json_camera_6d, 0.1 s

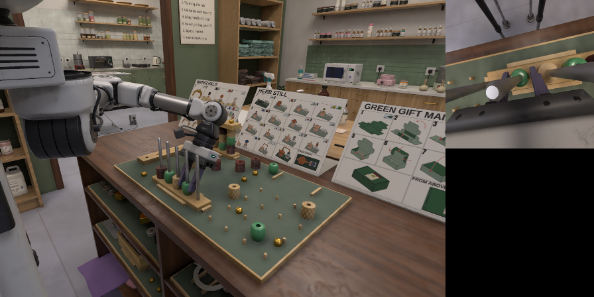R -104 106 749, -36 93 -1, -69 -26 67, 39. Base. Camera 431, 1 -93 -36
{"arm": {"position": [-0.104, 0.106, 0.749], "rotation": [-0.621, -0.251, -0.742, -0.694, -0.263, 0.670], "gripper": 0.039}, "base": [0.000, 0.000, 0.000]}

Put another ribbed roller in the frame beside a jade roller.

{"arm": {"position": [-0.101, 0.102, 0.750], "rotation": [-0.620, -0.252, -0.743, -0.695, -0.263, 0.670], "gripper": 0.039}, "base": [0.000, 0.000, 0.000]}
